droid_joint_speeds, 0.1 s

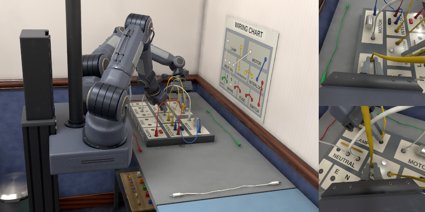R joints -63 71 -7 90 -78 20 100, 401 262 72, 50 29 -82, 50 -86 0, 11. L joints 56 62 53 79 -32 64 -95, 509 286 72, 0 -61 -79, -100 0 -1, 11. Torso joints 534. Base. Camera -102 -1333 750, 27 89 -37, 96 -27 6

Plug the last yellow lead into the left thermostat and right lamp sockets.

[-0.02, 0.05, -0.04, -0.04, 0.10, -0.04, -0.02, 1.00, 0.01, 0.04, -0.02, 0.01, -0.02, -0.04, -0.01, 1.00, -0.002, 0.000, 0.000, 0.00]
